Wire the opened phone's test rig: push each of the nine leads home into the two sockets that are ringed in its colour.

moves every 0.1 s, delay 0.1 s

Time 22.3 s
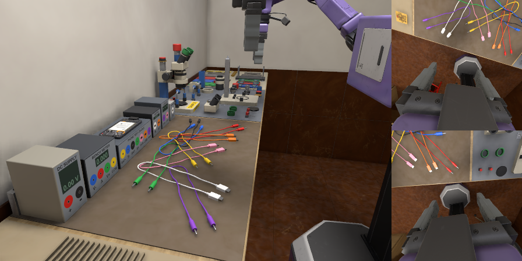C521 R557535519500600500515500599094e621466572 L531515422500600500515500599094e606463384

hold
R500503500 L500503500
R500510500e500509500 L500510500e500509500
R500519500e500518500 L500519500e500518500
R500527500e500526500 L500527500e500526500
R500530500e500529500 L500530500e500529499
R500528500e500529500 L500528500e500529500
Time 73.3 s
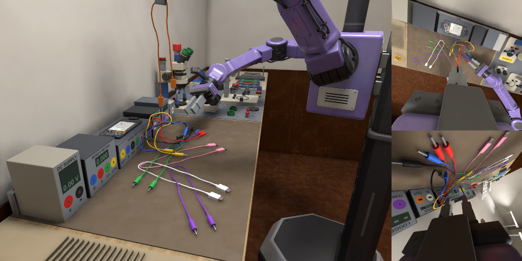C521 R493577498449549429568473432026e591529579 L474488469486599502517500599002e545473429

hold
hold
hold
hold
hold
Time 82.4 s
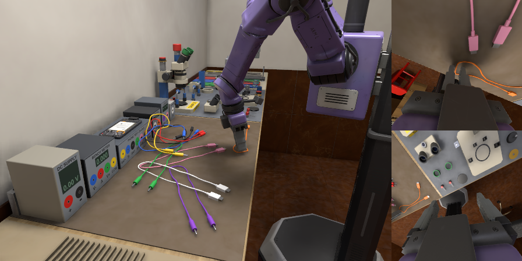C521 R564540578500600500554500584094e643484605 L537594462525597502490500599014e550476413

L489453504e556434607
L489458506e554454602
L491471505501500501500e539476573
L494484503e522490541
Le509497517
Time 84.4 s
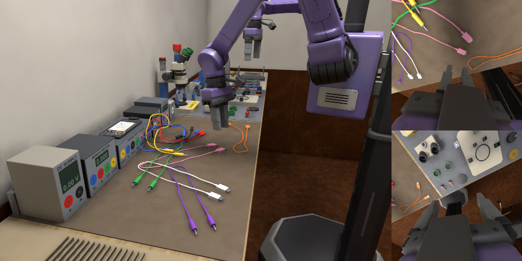C521 R564540578500600500554500584094e643484605 L518580461510598486584499555024e559462441

L472502496503556501500
L472502496503556501500e485514463
L473502496504555500500
L473503495504555500500
L472503495503555499500
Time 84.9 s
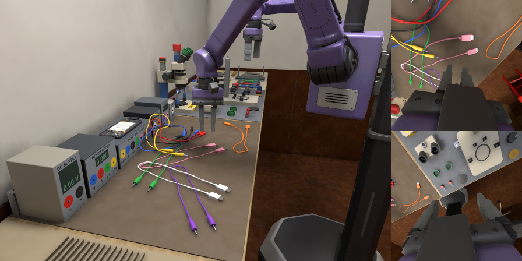C521 R564540578500600500554500584094e643484606 L507581459498599488598499481024e553468427

L472503495503556499500
L472502496503556499500
L473503496503556498500e487537458
L473504496502556498500e486540462
L473506495501555498500e485542467
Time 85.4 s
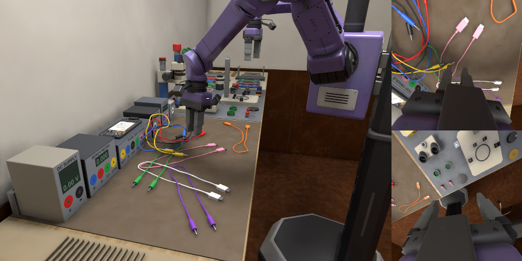C521 R564540578500600500554500584094e643484605 L496582458494600496558500418024e547481410

L474510495501552498500e484541474
L477512496501547498500e485537482
L483512497500535498500e488529488
L489509498500523499500e492519494
L495505499500512500500
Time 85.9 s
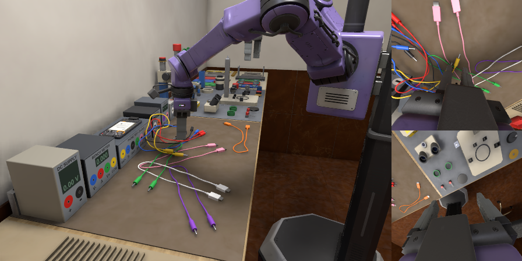C521 R564540578500600500554500584094e643484605 L486586456496600500495500400024e542494403

L498502500500505500500
hold
hold
hold
L504500500500500500495
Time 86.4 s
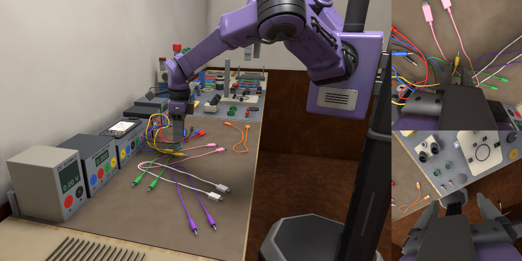C521 R564540578500600500554500584094e643484605 L486587456496600500491500400024e541495403

L507500499
L510505499
L511512499500499500500
L508527499
L504538500
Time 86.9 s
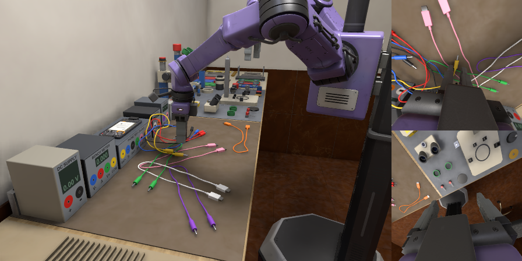C521 R564540578500600500554500584094e643484605 L489590456496600500491500400019e542495402

L500539500
L497530500e488515504
L494517501
L490508501
L489502501
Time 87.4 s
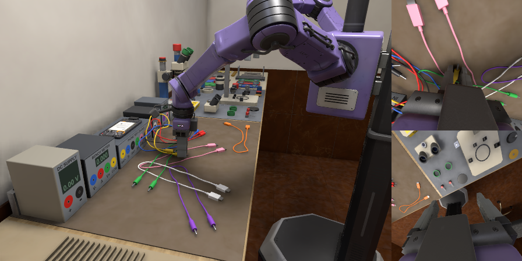C521 R564540578500600500554500584094e643484605 L487601456497600500491500400019e537500404

L490500501
hold
L497500500
hold
hold
hold
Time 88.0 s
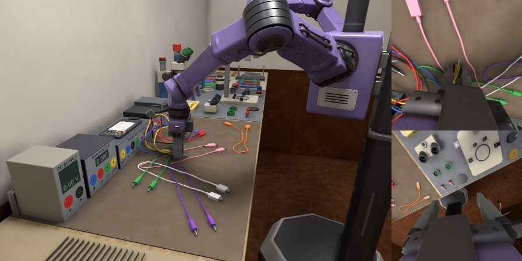C521 R564540578500600500554500584094e643484605 L485601456496600500491500400019e536501405

L499500500500500500481
hold
hold
hold
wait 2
L501494500
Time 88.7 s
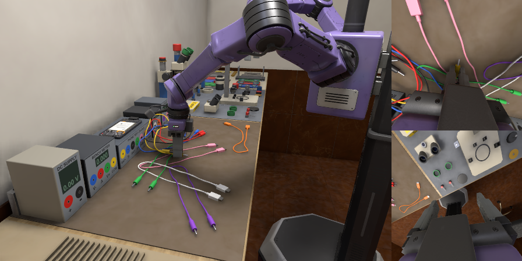C521 R564540578500600500554500584094e643484605 L485601456496600500491500400010e536501405

L501487500
L500470500500499500500
L499457499500496500500
L496452495500487500500e515481496
L493458490500476499500
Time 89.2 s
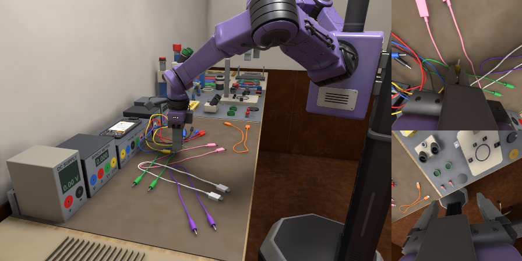C521 R564540578500600500554500584094e643484605 L484590456496600500495500400010e540496403

L488472485500463498500
L484485482500454498500
L482495479500448498500
L481499479500445499500e497487516
L482500478500444499500e496490515
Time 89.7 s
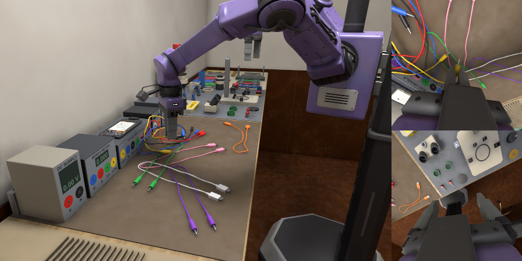C521 R564540578500600500554500584094e643484605 L479583449499600499552500415010e541489408

L482500478501444500500
L482499478501444500500
L481500478501444500500
L481499478501444500500
L481500478501445500500
